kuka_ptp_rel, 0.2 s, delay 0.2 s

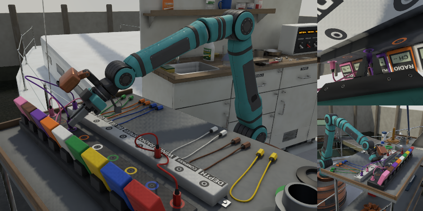R joints 32 14 96 -8 19 9, 816 -485 62, 64 -46 -62, 57 82 -1, 14. Camera 1389 131 436, -83 -42 -37, -46 89 0

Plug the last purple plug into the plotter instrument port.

PTP_REL {A1 -0.01, A2 0.29, A3 0.18, A4 -0.24, A5 -0.46, A6 0.25}
GRIP(0.1)
